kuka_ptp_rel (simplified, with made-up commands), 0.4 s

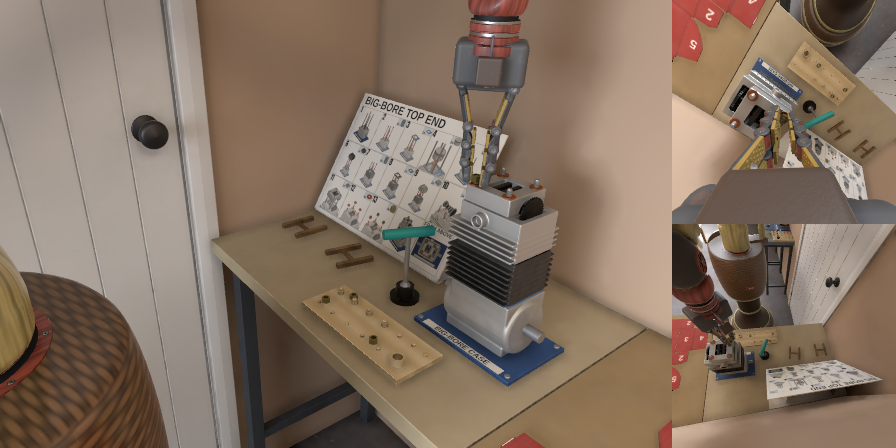R joints 19 29 17 78 0 56 139, 666 -211 283, 0 0 -100, -37 93 0, 11. Torso joints 265. Base. Camera -58 -507 562, 71 54 -44, 61 -79 0

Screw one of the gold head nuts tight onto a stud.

PTP_REL {A1 0.00, A2 -0.06, A3 0.10, A4 -0.06, A5 -0.10, A6 0.07, A7 19.42}
GRIP(26.0)
